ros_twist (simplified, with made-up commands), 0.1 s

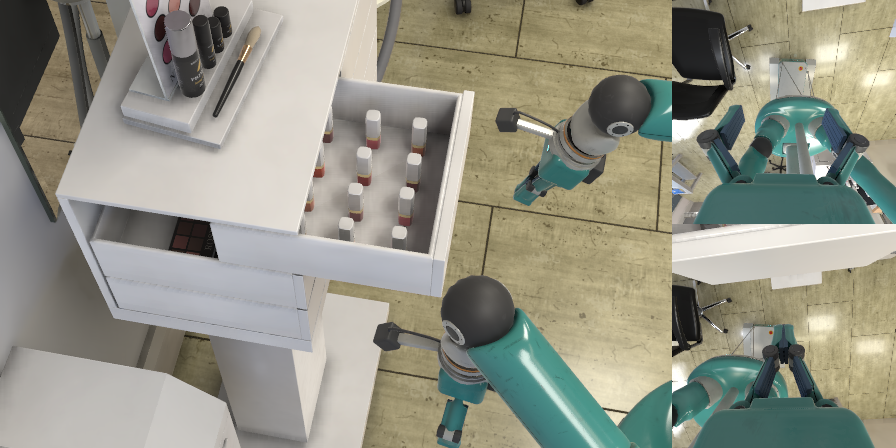R 436 -236 89, 36 4 -93, 9 -100 -1, 0. L 426 104 139, 0 0 -100, 0 -100 0, 96. Camera 357 593 1332, 21 -48 -85, -94 -35 -4

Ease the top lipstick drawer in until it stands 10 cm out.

right_twist: {linear: {x: 0.110, y: -0.012, z: -0.064}, angular: {x: 0.07, y: -0.51, z: 0.15}}
right_gripper: {position: 0.000}
left_twist: {linear: {x: 0.000, y: 0.000, z: 0.000}, angular: {x: 0.00, y: 0.00, z: 0.00}}
left_gripper: {position: 0.096}
